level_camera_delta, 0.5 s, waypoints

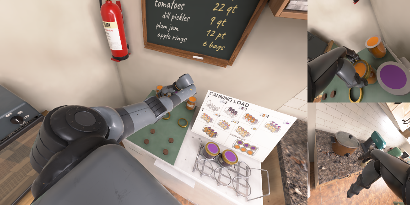R 626 298 -112, 2 100 0, 97 -2 25, 96, tips 17 -13 122, 29 106 123, 6 107 125, -18 107 121. L 93 632 610, -2 100 0, 95 2 -30, 65, tips 18 -6 124, 27 -87 125, 6 -88 125, -14 -43 56. Base. Camera 741, 0 75 66, 100 0 0

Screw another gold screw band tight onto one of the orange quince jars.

R499499499 L500507495498575501485t502465494i499517499m499517497r500500500
